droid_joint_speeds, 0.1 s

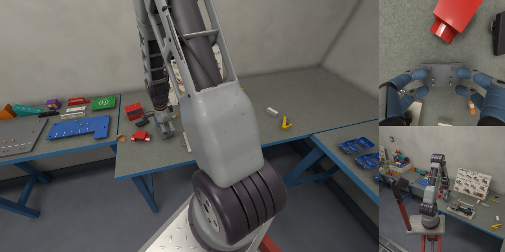R joints 18 39 123 0 19 -3, 706 -141 822, 0 0 -100, 96 -26 0, 50, tips 18 -33 132, 18 33 132, -18 33 132, -18 -33 132. Torso joints 429. Base. Camera 259 134 1400, 48 -48 -73, -71 -70 0

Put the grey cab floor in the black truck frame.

[0.01, 0.10, -0.02, 0.00, -0.07, -0.01, 0.61, 0.000, 0.000, 0.000, 0.000, 0.000, 0.000, 0.000, 0.000, 0.000, 0.000, 0.000, 0.000, 0.000, 0.000, 0.000, 0.00]
